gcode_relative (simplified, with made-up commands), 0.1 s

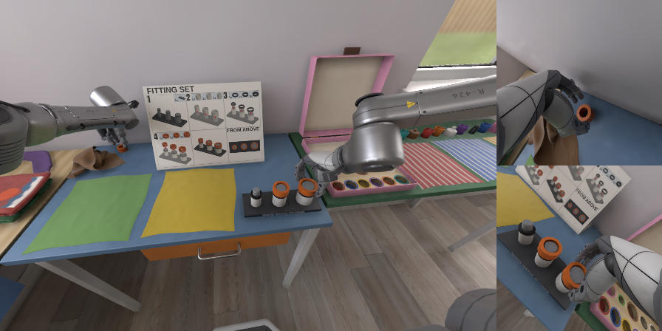R 476 -241 840, 0 0 -100, 97 24 0, 60, tips 12 13 134, 26 89 135, 7 89 136, -11 44 71. L 851 440 798, 0 0 -100, -55 -84 1, 50, tips 13 -18 134, 26 -83 135, 7 -84 135, -11 -44 71. Base. Head -8 42. Camera 139 -12 1249, 73 -10 -67, -14 -99 0

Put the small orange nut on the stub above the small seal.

T2 G91 G1 X-0.3 Y-0.2 Z-6.6 A0.0 B0.0 C0.0 S49.8
